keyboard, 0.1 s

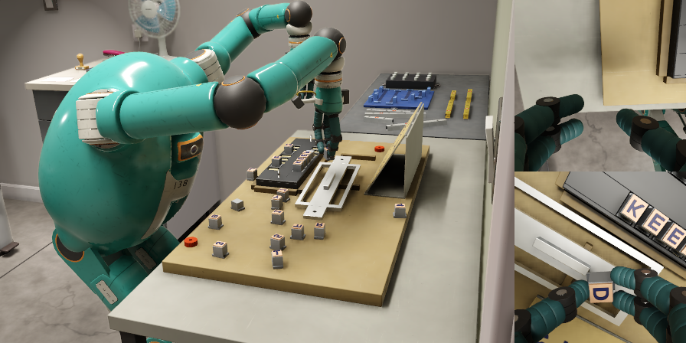R 139 430 1251, 0 100 1, -24 -1 97, 16, tips 0 -17 145, 12 17 146, -12 17 146. L 104 401 1615, 1 100 -1, -44 0 -90, 27, tips 0 22 145, 12 -22 146, -12 -22 146. Base. Camera 539, -2 36 93, 100 6 0

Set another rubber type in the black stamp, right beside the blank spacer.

R> a5 f1 w25 q10 x15
